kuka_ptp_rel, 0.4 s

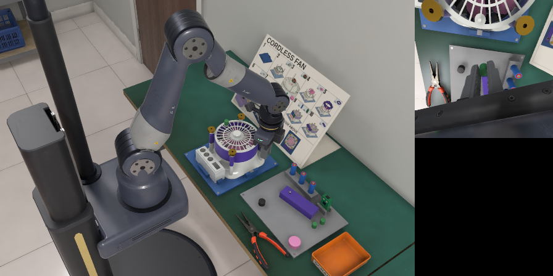R joints 16 29 101 0 49 50, 435 -104 136, 0 0 -100, 91 41 0, 14. Torso joints 468. Base. Camera -215 -755 1128, 38 58 -72, 84 -55 1

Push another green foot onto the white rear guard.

PTP_REL {A1 -13.00, A2 -0.15, A3 -4.78, A4 -0.10, A5 4.84, A6 13.10}
GRIP(0.0)
